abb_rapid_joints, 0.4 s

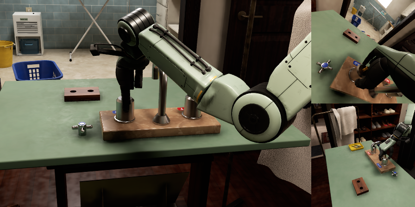R joints -18 24 90 -27 -88 40, 698 91 891, -1 0 -100, 89 -46 -1, 38, tips 20 17 149, 20 94 150, 8 53 78, -13 51 69. Torso joints 645. Base. Camera -119 558 1278, 76 -53 -39, -56 -83 4
MoveAbsJ [-18.3,24.5,90.2,-27.1,-87.9,39.9], vmax, fine, tool0;
g_MoveTo 37.7;
Set_thumb [19.6,16.9,148.8];
Set_index [19.8,94.4,150.3];
Set_middle [8.1,53.0,77.9];
Set_ring [-13.4,50.8,69.2];
Set_torso [644.6];
Set_base [0.0,0.0,0.0];

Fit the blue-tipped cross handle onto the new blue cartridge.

MoveAbsJ [-18.3,24.9,91.0,-27.1,-88.9,39.3], vmax, fine, tool0;
g_MoveTo 44.1;
Set_thumb [19.7,13.3,148.8];
Set_index [19.8,99.1,150.3];
Set_middle [8.1,52.7,89.0];
Set_ring [-13.3,48.5,78.2];
